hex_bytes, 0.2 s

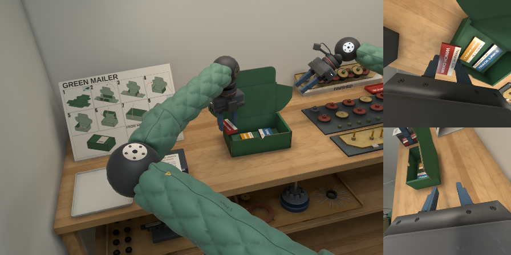R 359 631 1191, -79 60 -10, -13 0 99, 44. L 62 660 1007, 0 100 0, 93 0 38, 39. Base. Camera 777, -5 55 84, 100 10 0

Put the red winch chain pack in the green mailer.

7FA8027FC8008008009A17F8A567F97E58079A6AEC800800800
